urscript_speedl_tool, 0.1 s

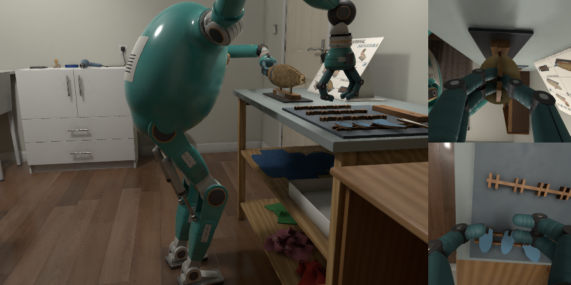R 351 140 1042, 5 100 4, 93 -6 35, 34, tips 0 -27 129, 12 24 130, -12 24 130. L 297 112 1896, 14 46 -88, 99 -1 15, 0, tips 0 8 145, 12 -9 146, -12 -9 146. Base. Camera 1017, 0 24 97, 100 1 0

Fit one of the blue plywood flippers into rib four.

speedl(in_tool([-0.204, -0.063, 0.062, 0.05, -0.05, 0.57]), a=5) # right
rq_move(186) # right
set_thumb([0.000, 0.000, 0.000]) # right
set_index([0.000, 0.000, 0.000]) # right
set_middle([0.000, 0.000, 0.000]) # right
speedl(in_tool([0.000, 0.000, 0.000, 0.00, 0.00, 0.00]), a=5) # left
rq_move(255) # left
set_thumb([0.000, 0.000, 0.000]) # left
set_index([0.000, 0.000, 0.000]) # left
set_middle([0.000, 0.000, 0.000]) # left
set_base([0.000, 0.000, 0.00])
